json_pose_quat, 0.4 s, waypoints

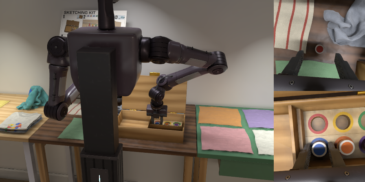R 305 -199 43, 27 0 -96, 0 -100 0, 35. L 420 175 138, 31 0 -95, 0 -100 0, 64. Base. Camera -1165 -346 814, 92 16 -36, 17 -99 -1
{"right": {"position": [0.305, -0.199, 0.043], "rotation": [0.000, 0.990, 0.001, 0.138], "gripper": 0.035}, "left": {"position": [0.420, 0.175, 0.138], "rotation": [0.000, -0.988, -0.001, -0.157], "gripper": 0.064}, "base": [0.000, 0.000, 0.000]}

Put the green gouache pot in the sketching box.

{"right": {"position": [0.305, -0.201, 0.088], "rotation": [-0.001, 0.990, 0.002, 0.138]}}
